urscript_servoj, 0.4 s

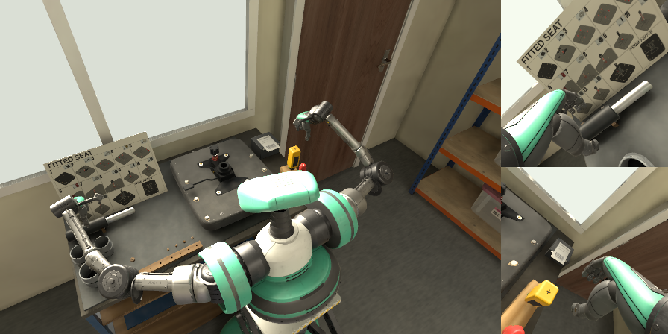R joints 72 80 -22 112 -110 96 -154, 497 -418 1052, 2 -14 -99, 99 -13 4, 55, tips 15 12 125, 21 82 126, 4 82 126, -13 83 122, -28 85 109. L joints 86 61 -52 57 79 -68 -15, 655 523 895, 0 0 -100, -100 9 0, 69, tips 15 -5 124, 21 -89 125, 4 -89 125, -13 -90 121, -27 -91 108. Torso joints 151. Base. Camera -298 363 1914, 60 -38 -71, -52 -85 2
servoj([1.2581, 1.3965, -0.3781, 1.9573, -1.9141, 1.6736, -2.6828]) # right
rq_move(108) # right
set_thumb([0.015, 0.012, 0.125]) # right
set_index([0.021, 0.082, 0.126]) # right
set_middle([0.004, 0.082, 0.126]) # right
set_ring([-0.013, 0.083, 0.122]) # right
set_little([-0.028, 0.085, 0.109]) # right
servoj([1.5042, 1.0660, -0.8995, 0.9915, 1.3837, -1.1825, -0.2687]) # left
rq_move(71) # left
set_thumb([0.015, -0.005, 0.124]) # left
set_index([0.021, -0.089, 0.125]) # left
set_middle([0.004, -0.089, 0.125]) # left
set_ring([-0.013, -0.090, 0.121]) # left
set_little([-0.027, -0.091, 0.108]) # left
set_torso([0.151])
set_base([0.000, 0.000, 0.0000])

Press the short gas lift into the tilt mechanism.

servoj([1.2575, 1.3982, -0.3776, 1.9579, -1.9125, 1.6729, -2.6825]) # right
rq_move(107) # right
set_ring([-0.012, 0.083, 0.122]) # right
servoj([1.4404, 0.9957, -0.9181, 0.9204, 1.3158, -1.0538, -0.1911]) # left
rq_move(69) # left
set_base([0.000, 0.000, 0.0003])
